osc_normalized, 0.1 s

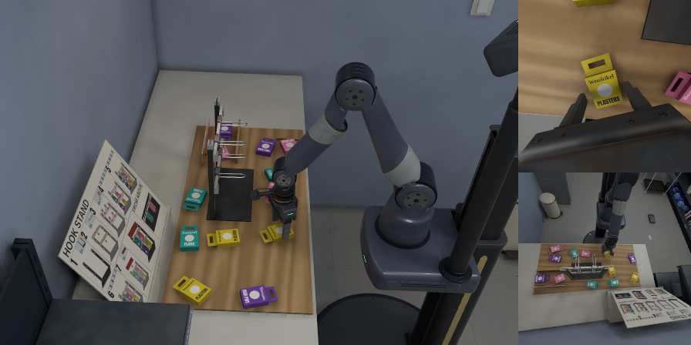R 423 -41 47, 1 0 -100, 39 -92 1, 69. Base. Camera 498 1147 1277, 0 -76 -65, -100 -2 3

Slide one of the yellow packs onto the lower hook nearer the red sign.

[0.000, 0.002, -0.044, 0.000, 0.000, 0.000, -0.26, 0.000, 0.000, 0.000]
